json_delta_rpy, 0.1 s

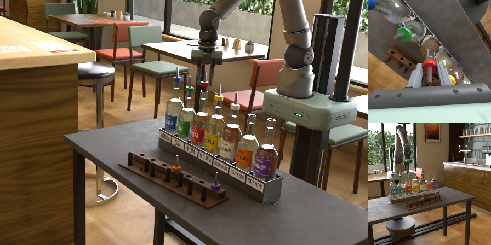R 480 -65 319, 0 0 -100, -79 61 0, 29. Base. Camera 1641 1233 749, -60 -73 -32, -78 62 6

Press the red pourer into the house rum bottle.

{"arm": {"position": {"x": 0.1, "y": 0.1, "z": -6.2}, "grip": 0.00}}
